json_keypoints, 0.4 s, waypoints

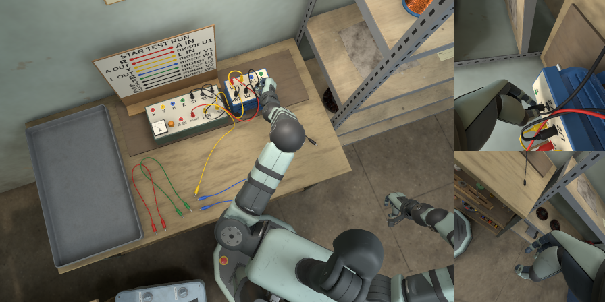R 382 -257 971, -29 -16 -94, 80 49 -33, 17, tips 12 19 104, 13 60 105, 6 36 62, -8 34 55. L 598 359 1002, 16 68 -71, -99 15 -7, 0, tips 10 -30 104, 13 -48 106, 6 -38 52, -8 -36 47. Base. Camera 39 218 2268, 21 11 -97, 44 -90 0
{"right": {"points": [416.9, -237.5, 1084.1, 367.2, -266.3, 977.2, 396.6, -248.2, 964.9], "thumb": [12.4, 18.8, 104.3], "index": [12.9, 60.1, 105.2], "middle": [5.7, 36.2, 62.2], "ring": [-8.1, 33.6, 55.0]}, "left": {"points": [578.8, 277.4, 1087.2, 587.5, 361.0, 1001.0, 607.6, 357.9, 1002.5], "thumb": [10.0, -29.9, 103.9], "index": [13.3, -47.7, 105.6], "middle": [5.6, -38.1, 52.2], "ring": [-8.2, -36.4, 46.6]}, "base": [0.0, 0.0, 0.000]}

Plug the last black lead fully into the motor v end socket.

{"right": {"points": [416.9, -237.2, 1084.1, 367.3, -266.0, 977.1, 396.5, -248.0, 964.9], "thumb": [12.5, 18.7, 104.4], "middle": [5.7, 36.3, 61.8], "ring": [-8.1, 33.5, 55.1]}, "left": {"points": [577.4, 281.6, 1085.1, 585.9, 365.1, 998.7, 605.6, 362.0, 1000.0], "thumb": [15.4, -48.8, 96.1], "index": [17.6, -27.1, 95.9], "middle": [5.6, -37.6, 52.7], "ring": [-8.2, -36.0, 46.9]}}
